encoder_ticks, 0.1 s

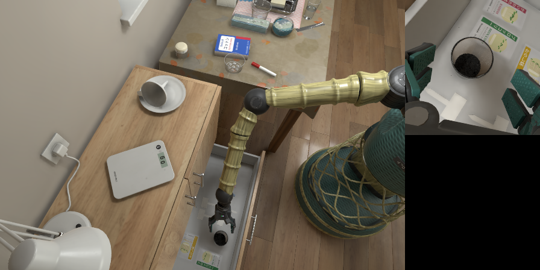R joints 72 35 59 75 -60 -14 -46, 820 -143 144, 29 52 -80, 87 -50 0, 100. Torso joints 378. Camera 974 -56 1518, -21 -41 -89, -89 46 0
2865,2441,2722,2897,1361,1893,1528,100,378

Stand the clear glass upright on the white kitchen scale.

2822,2411,2756,2840,1376,1881,1493,100,378
